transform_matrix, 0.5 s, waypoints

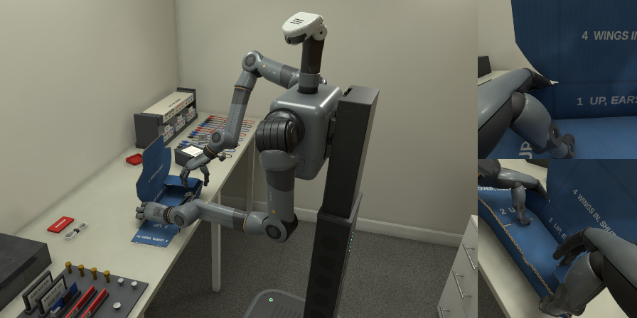R 480 -4 89, 2 1 -100, 81 58 2, 62, tips 16 7 123, 27 86 124, 6 86 124, -16 86 121. L 564 180 27, 55 -47 -69, -82 -44 -35, 60, tips 19 -10 120, 27 -86 125, 6 -86 124, -16 -86 121. Base. Camera -250 1109 865, 39 -81 -45, -90 -44 2
right matrix: -0.584 0.812 0.021 0.480 0.812 0.584 0.013 -0.004 -0.002 0.024 -1.000 0.089; gripper: 0.062; thumb: 0.016 0.007 0.123; index: 0.027 0.086 0.124; middle: 0.006 0.086 0.124; ring: -0.016 0.086 0.121
left matrix: 0.143 -0.822 0.551 0.564 -0.765 -0.445 -0.466 0.180 0.628 -0.355 -0.693 0.027; gripper: 0.060; thumb: 0.019 -0.010 0.120; index: 0.027 -0.086 0.125; middle: 0.006 -0.086 0.124; ring: -0.016 -0.086 0.121
base: 0.000 0.000 0.000

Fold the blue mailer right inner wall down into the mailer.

right matrix: -0.584 0.782 0.219 0.495 0.812 0.562 0.158 0.000 0.000 0.270 -0.963 0.077; thumb: 0.017 0.007 0.123; index: 0.027 0.085 0.124; middle: 0.006 0.086 0.125
left matrix: 0.146 -0.827 0.543 0.564 -0.786 -0.430 -0.444 0.181 0.601 -0.362 -0.713 0.005; gripper: 0.069; thumb: 0.001 0.001 0.118; index: 0.027 -0.082 0.125; middle: 0.006 -0.086 0.125
